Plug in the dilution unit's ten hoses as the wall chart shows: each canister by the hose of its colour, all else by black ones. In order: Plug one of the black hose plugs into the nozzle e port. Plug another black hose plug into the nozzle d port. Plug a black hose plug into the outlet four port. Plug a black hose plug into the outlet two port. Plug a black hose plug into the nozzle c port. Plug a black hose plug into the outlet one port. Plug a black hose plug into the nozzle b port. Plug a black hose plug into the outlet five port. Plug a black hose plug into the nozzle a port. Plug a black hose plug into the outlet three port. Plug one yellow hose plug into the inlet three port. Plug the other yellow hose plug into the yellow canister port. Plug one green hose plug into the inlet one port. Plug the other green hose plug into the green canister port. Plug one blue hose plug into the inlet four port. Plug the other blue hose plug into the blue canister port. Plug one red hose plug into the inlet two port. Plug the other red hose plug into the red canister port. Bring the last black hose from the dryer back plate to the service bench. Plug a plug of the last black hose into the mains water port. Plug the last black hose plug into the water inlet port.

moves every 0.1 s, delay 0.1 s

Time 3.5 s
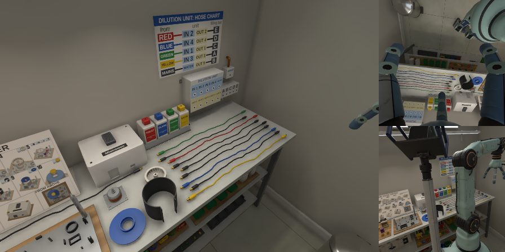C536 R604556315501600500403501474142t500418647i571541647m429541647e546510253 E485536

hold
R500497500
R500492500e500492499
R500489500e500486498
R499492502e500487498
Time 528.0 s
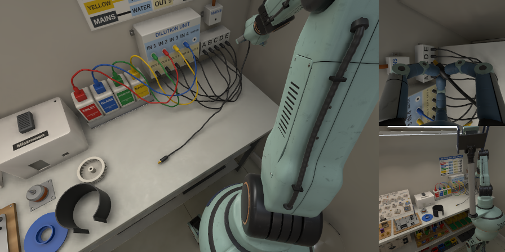C558 R558604425500570571495571430013t500487631i514506632m487506632e544513308 E468558

R473478540504477500500
R472494538504477500500
R471508536503477500500m512498492
R476520532503479501500i488497493
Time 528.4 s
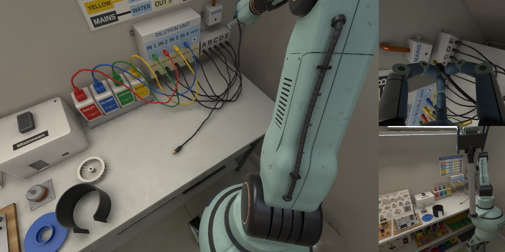C558 R545598442476567570520574436013t500487631i514506632m487506632e546519318 E468558

R481525527503483501500
R487522521502487501500
R490517516502491500500
R493513512501496500500i488497492
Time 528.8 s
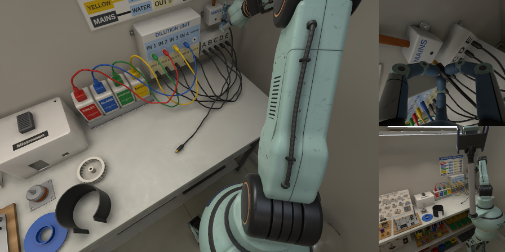C558 R537607452460566564534575444013t500487631i514506632m487506632e548531332 E468558

R494510509t500499501i490498494m510499494
Rt500498501i491498494
hold
Rt500499501
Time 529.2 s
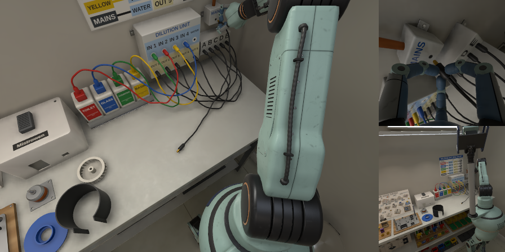C558 R535610455459565564535576445014t500486631i514506632m487506632e549536336 E468558

hold
hold
hold
hold
hold
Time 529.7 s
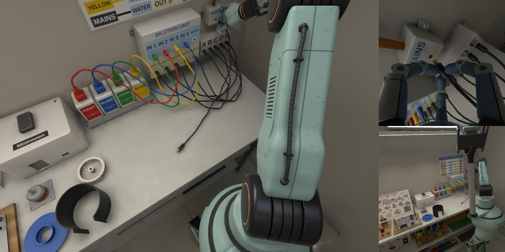C558 R535610455459565564535576445014t500485632i514506632m487506632e549535336 E468558

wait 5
Ri491498495
hold
hold
R499501502500499500500
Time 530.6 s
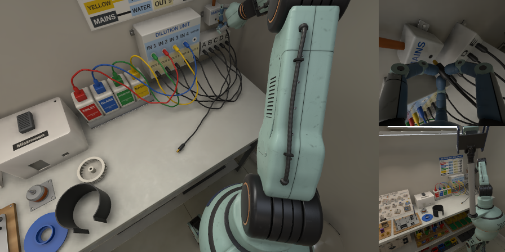C558 R535610455459565564535576445014t500485632i514506632m487506632e548535336 E468558

R497501504
R496501505500499500500
R497501505500499500500
R497501505500499500500
